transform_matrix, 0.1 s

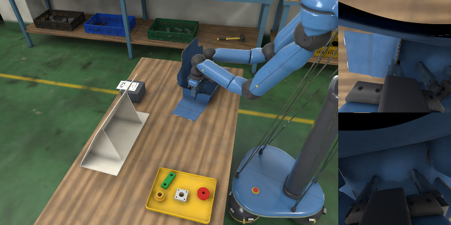R 563 -37 16, 8 0 -100, 6 -100 0, 94. L 563 106 50, 9 0 -100, 4 -100 0, 3. Base. Camera 30 1171 1027, 40 -61 -69, -85 -52 -4
right matrix: 0.995 0.057 0.077 0.563 0.057 -0.998 0.004 -0.037 0.077 0.000 -0.997 0.016; gripper: 0.094
left matrix: 0.995 0.040 0.089 0.563 0.040 -0.999 0.003 0.106 0.089 0.001 -0.996 0.050; gripper: 0.003
base: 0.000 0.000 0.000

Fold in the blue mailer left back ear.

right matrix: 0.996 0.048 0.074 0.563 0.048 -0.999 0.003 -0.038 0.074 0.000 -0.997 0.018
left matrix: 0.997 0.037 0.070 0.565 0.037 -0.999 0.004 0.106 0.070 -0.001 -0.998 0.039; gripper: 0.000
